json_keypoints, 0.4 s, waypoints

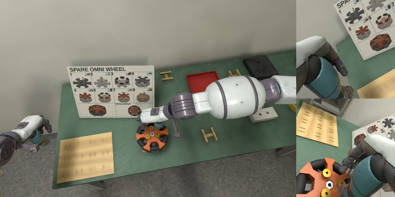R 691 47 905, 3 2 -100, 58 82 4, 24, tips 21 36 153, 34 80 155, 9 80 154. L 780 469 990, 0 0 -100, -97 24 0, 14, tips 21 -34 153, 23 -82 155, 8 -54 93. Base. Camera 397 148 1687, 48 -16 -86, -36 -93 -3
{"right": {"points": [687.4, 44.5, 1025.2, 678.4, 29.4, 904.5, 704.0, 65.5, 906.1], "thumb": [21.2, 35.6, 152.9], "index": [34.0, 80.2, 154.6], "middle": [8.9, 80.4, 154.3]}, "left": {"points": [780.0, 469.7, 1109.7, 764.1, 473.1, 989.7, 796.8, 465.2, 989.8], "thumb": [21.4, -34.1, 152.9], "index": [22.9, -81.8, 154.5], "middle": [8.3, -54.4, 93.0]}, "base": [0.0, 0.0, 0.000]}

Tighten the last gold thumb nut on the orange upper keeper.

{"right": {"points": [691.2, 42.1, 1023.3, 689.2, 24.2, 902.6, 695.4, 68.4, 904.2], "thumb": [21.4, 34.9, 153.0], "index": [34.2, 80.6, 154.0], "middle": [8.8, 80.5, 154.3]}, "left": {"points": [780.2, 469.4, 1109.8, 764.1, 472.9, 989.7, 797.0, 464.9, 989.9], "thumb": [21.2, -33.9, 152.9], "index": [22.6, -81.7, 154.5], "middle": [8.2, -54.4, 93.1]}, "base": [0.0, -0.1, 0.000]}
